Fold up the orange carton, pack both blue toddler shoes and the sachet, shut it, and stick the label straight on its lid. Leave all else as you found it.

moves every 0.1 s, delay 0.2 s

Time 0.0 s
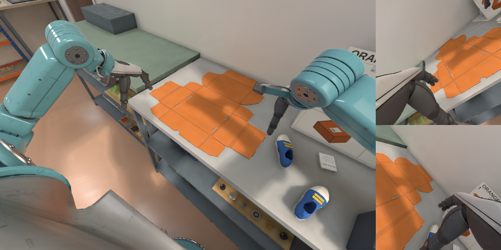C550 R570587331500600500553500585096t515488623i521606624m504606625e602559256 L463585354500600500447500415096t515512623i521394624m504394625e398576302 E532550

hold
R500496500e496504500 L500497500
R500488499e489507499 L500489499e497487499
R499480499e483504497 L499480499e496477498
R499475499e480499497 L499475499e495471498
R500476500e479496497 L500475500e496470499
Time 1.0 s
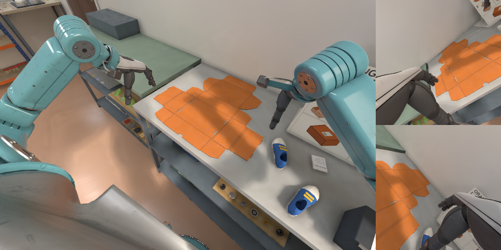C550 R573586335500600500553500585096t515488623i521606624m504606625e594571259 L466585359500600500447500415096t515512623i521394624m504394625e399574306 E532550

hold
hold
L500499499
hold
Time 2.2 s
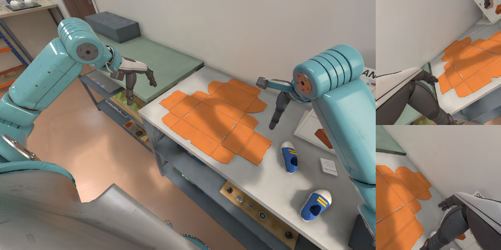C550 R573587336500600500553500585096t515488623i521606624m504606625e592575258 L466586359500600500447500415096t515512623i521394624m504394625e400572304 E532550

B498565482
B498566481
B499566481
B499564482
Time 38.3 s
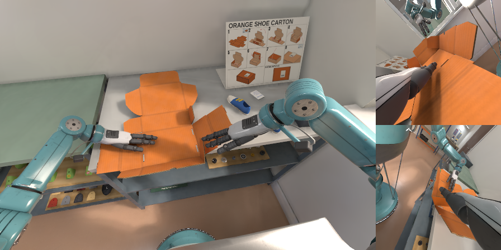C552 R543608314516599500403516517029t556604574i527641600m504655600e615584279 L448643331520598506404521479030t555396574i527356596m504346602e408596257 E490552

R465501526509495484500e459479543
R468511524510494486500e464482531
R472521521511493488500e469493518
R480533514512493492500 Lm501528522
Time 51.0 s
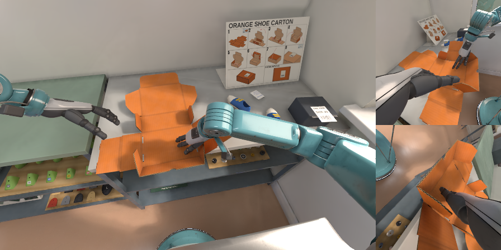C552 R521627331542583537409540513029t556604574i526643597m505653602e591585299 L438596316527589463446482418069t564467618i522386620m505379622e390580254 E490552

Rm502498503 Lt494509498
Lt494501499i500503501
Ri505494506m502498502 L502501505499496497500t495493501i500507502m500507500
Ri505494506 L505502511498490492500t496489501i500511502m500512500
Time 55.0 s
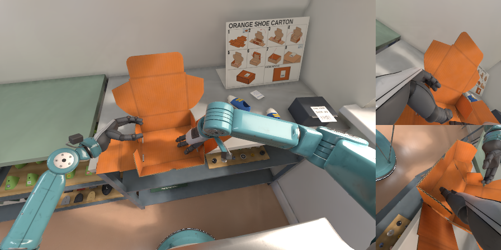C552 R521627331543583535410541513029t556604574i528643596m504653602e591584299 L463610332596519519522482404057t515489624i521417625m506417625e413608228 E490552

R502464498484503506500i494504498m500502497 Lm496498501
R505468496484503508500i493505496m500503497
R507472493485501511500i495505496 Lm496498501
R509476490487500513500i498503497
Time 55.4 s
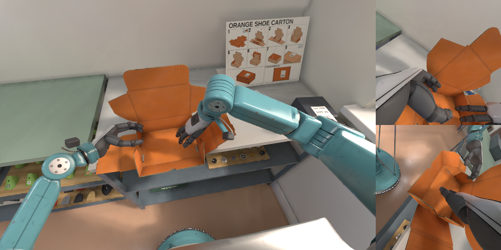C552 R521614330542589518409541509026t556604574i532638602m504651604e588580303 L463611327597519516520476405056t515489624i521417625m505420625e411607225 E490552

R509482488491498515500 Lm496498500
R508489486495496517500 Lm495498500
R508494484497494517500 Lm495497500
R509496483498493517500
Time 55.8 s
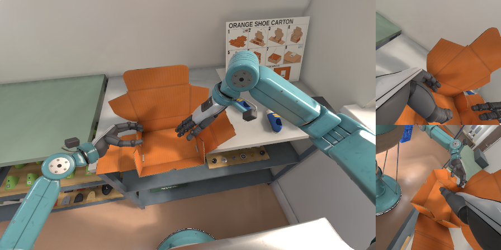C552 R523604325525597501403525503029t556604574i527643598m504654602e595578301 L463611327597519516520476405056t515489624i521417625m505419625e411607225 E490552

R506498487500495513500
R503500495500498506500
Lm495497500
R499501501
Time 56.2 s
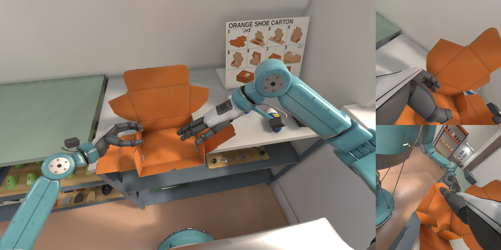C552 R526602319503600500400503494029t556604574i527643597m504653602e606581292 L463611327597519516520477405057t515489624i521417625m504418625e411607225 E490552

hold
hold
Rt512491506i499495506m500497503 Lm496497500
Rt523465522i497487513m500487511 Lm496496500
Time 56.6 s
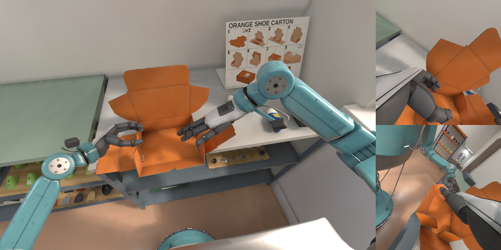C552 R526602318500600500400500494029t556604574i527643597m504653602e607581291 L463611327597519516520477405057t515489624i521417625m504418625e411607225 E490552

Rt512435540i495472522m500471519
Rt477413545i495470520m500465517
Rt446416531m500471512
Rt451444512i499487506m500481505
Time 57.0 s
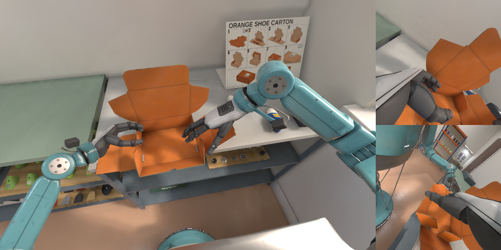C552 R526602318500600500400500494053t576561603i523624615m504633617e607581291 L463611327597519516520477405057t515489624i521417625m504418625e411607225 E490552

Rt466471499m500489502
Rt486487497
Rt492495498 Lm496496500
R496500498500500501500t496506500i500492501m500496500
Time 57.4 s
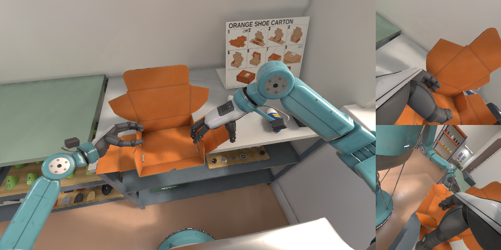C552 R526602318500600500400500494096t521492624i521606624m505607625e607581291 L463611327597519516520477405057t515489624i521417625m504418625e411607225 E490552

R486502489501499505500t497513501i500486501m500491500 L500508499
R475504480502498509500t499516501i500485501m500487500
R467505473503497512500t500513500i500487500m499487500
R462506469504497513500t500512500i500487500m499488500 L500509499m495495500
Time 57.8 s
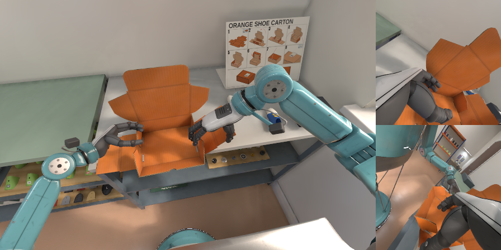C552 R522603315496600501400496493085t515498624i521595625m505600625e606582291 L464611327597519516520477405057t515489624i521417625m504418625e411607225 E490552

R460507468504497514500t500513500i500488500m500488500
R460508468504497514500t500507500i500495500m500488500 L500509499
R463513469505498515500t500504500i500495500m500489500
R468521471506499515500t500503500i500496500m500495500
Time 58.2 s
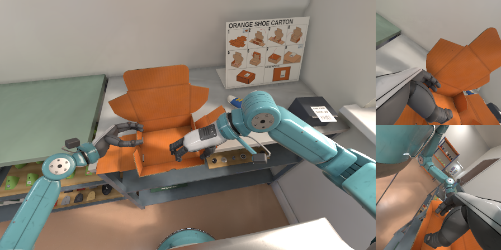C552 R507605304480598505403480488057t515511624i521581625m504586625e602591286 L464611327597519516520477405057t515489624i521417625m504417625e411607225 E490552

R477531476509501515500m500496500
R484538482511503514500t500499500i500499500m501500500
R489542490511503513500t500505500i500496500m500497500
R491541500509503511500t500502500i500499500m500499500
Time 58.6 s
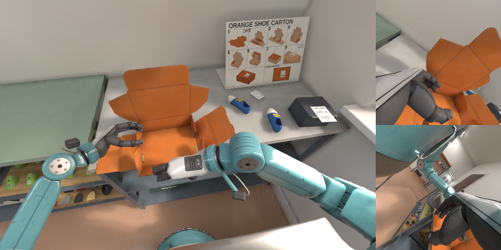C552 R493615291457589516410459484044t515517624i521575625m504576625e599601272 L464611327597519516520477405057t515489624i521417625m504418625e411607225 E490552

R493534514505502506500t500506500i500497500m500498500 L500509500
R494522523500500502500t499500500i500502500m500500501
R494505526493496499500t500499500m500501500
R496491523489494498500m500501500
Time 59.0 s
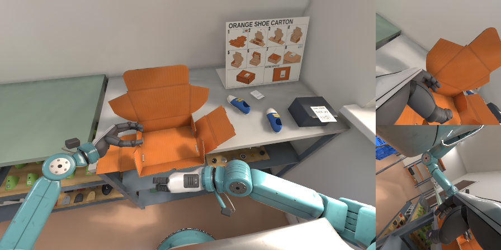C552 R489630293447581526415450482039t515520624i521573625m504575625e602603262 L464611328597519516520477405057t515489624i521417625m504417625e411607225 E490552

R496484521492495498500
R496484520 L500510499498501499500
R495486521 L500512498505502501500
R496490520 L500515497511502502500m494494500
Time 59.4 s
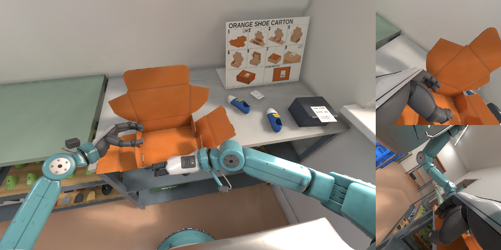C552 R487627302448584514415450482042t515518624i521575625m504575625e599599276 L464611328597519516520478405057t515489624i521417625m504418625e411607225 E490552

R497494512m499500500 L500516497514501503500
R499498505 L501517498514499503500
L501517499514497503500
R504499499 L501516500512496502500
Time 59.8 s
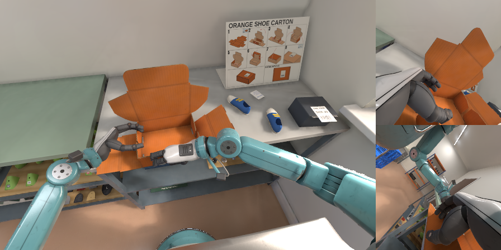C552 R486623308448584514415450482041t515518624i521575625m504574625e596598281 L464614327596519519519499402058t515489624i521417625m504416625e415609223 E490552

R515496489 L501513500506498501500
R530493483500501501500 Lt495501500m495498500
R544494490500501503500 Lt492502500m496500500
R553496502501502505500 Lt490503500
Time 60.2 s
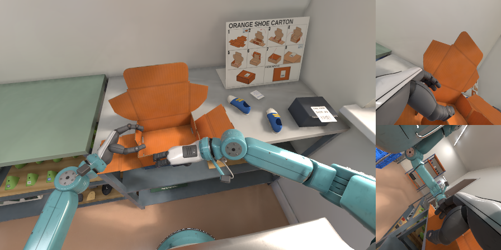C552 R490621305448584514415450482042t515518624i521575625m504575625e599597280 L464616327595519526523516404057t522487624i521417625m503413625e423612220 E490552

R556497509502502505500 Lt488504500m496502501
R556497510502502505500 Lt487504500
R556498511502502506500 Lt487505499m496502500
R556498511502502506500 Lt486505499m497502500
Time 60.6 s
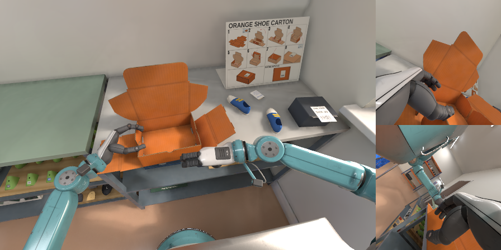C552 R512619305443580518418445483042t515518624i521575625m504575625e618586271 L464616327595519526523516404056t521487625i521417625m503414626e423612220 E490552

R556497512502502506500 Lt486506498
R555497515502502506500 Lt486506498m497502500
R551498523501502506500 Lt485507498
R545498533500502506500 Lt484507498m497501499
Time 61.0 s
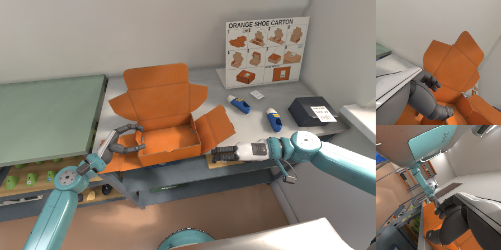C552 R535617310437574522422439484042t515518624i521575625m504575625e629578257 L464616327595519526523515404055t519487625i521417625m504417626e423612220 E490552

R535498544500501506500e486520512
R524499550499500506500e479525526 Lt483508497
R512500552498500505500e475521537
R503500551499500503500e475515540 Lt482509497
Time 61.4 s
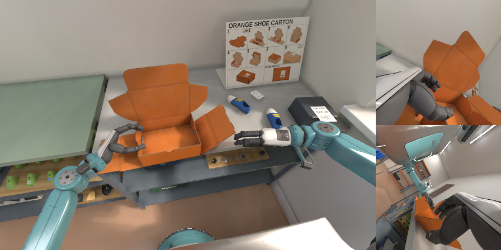C552 R553615325431568524428432485042t515518624i521575625m504575625e628579255 L464615327595519526523515404055t518487625i521417625m503418625e422612220 E490552

R495500543e476510536 Lm498499500
R492501532 L501513497
R494500518 Lt482510497
hold
